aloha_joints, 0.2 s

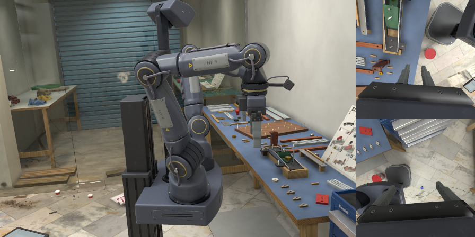R joints 21 -13 9 92 -18 96 -15, 292 -369 1212, -1 0 -100, 0 -100 0, 110. L joints 15 -6 -10 109 -21 70 -89, 305 403 1071, 0 0 -100, -94 -34 0, 30. Torso joints 533. Base. Camera 234 -1295 1499, -16 96 -24, 99 15 -6
[0.255, -0.113, -0.176, 1.901, -0.361, 1.220, -1.549, 0.27, 0.371, -0.229, 0.156, 1.605, -0.308, 1.681, -0.265, 1.00, 0.533, 0.000, 0.000, 0.000]

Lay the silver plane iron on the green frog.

[0.256, -0.121, -0.177, 1.906, -0.361, 1.220, -1.552, 0.27, 0.372, -0.238, 0.154, 1.609, -0.307, 1.682, -0.268, 1.00, 0.533, -0.028, 0.000, 0.000]
